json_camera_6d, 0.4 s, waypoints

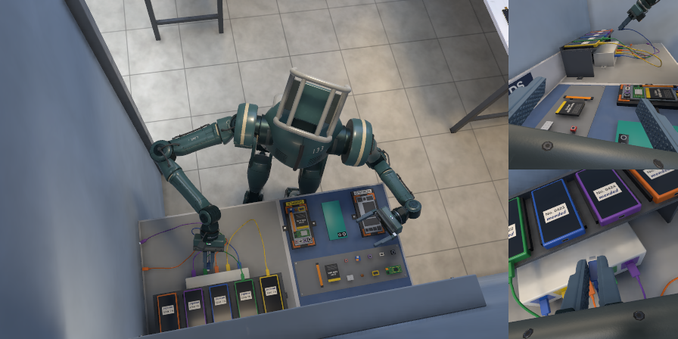R -171 357 1465, -7 93 35, -100 -6 -4, 11. L 448 247 1544, -90 42 -12, -41 -70 59, 110. Base. Camera 2515, 5 -33 -94
{"right": {"position": [-0.171, 0.357, 1.465], "rotation": [0.019, 0.351, -0.936, -0.998, -0.057, -0.041], "gripper": 0.011}, "left": {"position": [0.448, 0.247, 1.544], "rotation": [-0.166, -0.581, -0.797, -0.405, -0.696, 0.592], "gripper": 0.110}, "base": [0.000, 0.000, 0.000]}

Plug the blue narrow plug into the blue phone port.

{"right": {"position": [-0.142, 0.395, 1.473], "rotation": [0.144, 0.346, -0.927, -0.985, 0.137, -0.102], "gripper": 0.000}, "left": {"position": [0.448, 0.247, 1.544], "rotation": [-0.166, -0.581, -0.797, -0.406, -0.696, 0.592], "gripper": 0.110}, "base": [0.000, 0.000, 0.001]}
